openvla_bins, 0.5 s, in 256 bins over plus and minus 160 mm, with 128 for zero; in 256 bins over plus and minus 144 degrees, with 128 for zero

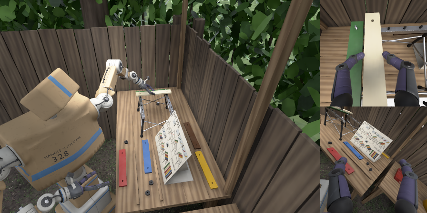R -295 351 962, 74 -20 64, 67 8 -74, 126, tips 0 -74 146, 0 74 147. L -58 -123 1671, 71 49 51, 16 59 -79, 42, tips 0 29 146, 0 -30 147. Base. Camera 1151, 1 -80 -60

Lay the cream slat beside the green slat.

128 128 128 128 128 128 255 128 128 128 128 128 128 128 135 132 128 128 128 55 128 128 128 128 128 128 128 128 128
